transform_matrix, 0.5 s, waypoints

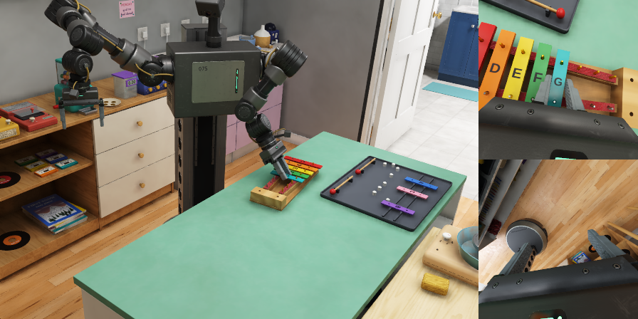R 350 -528 1026, 0 0 -100, 0 -100 0, 110. L 489 170 826, 45 42 -79, 68 -73 0, 27. Base. Camera 1994 -528 1688, -85 29 -44, 30 95 5
right matrix: 1.000 0.000 0.000 0.350 0.000 -1.000 0.001 -0.528 0.000 -0.001 -1.000 1.026; gripper: 0.110
left matrix: 0.575 0.683 0.450 0.489 0.539 -0.730 0.420 0.170 0.616 0.001 -0.788 0.826; gripper: 0.027
base: 0.000 0.000 0.000

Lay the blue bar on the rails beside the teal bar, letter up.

left matrix: 0.576 0.683 0.450 0.496 0.538 -0.731 0.420 0.198 0.616 0.001 -0.788 0.877; gripper: 0.036
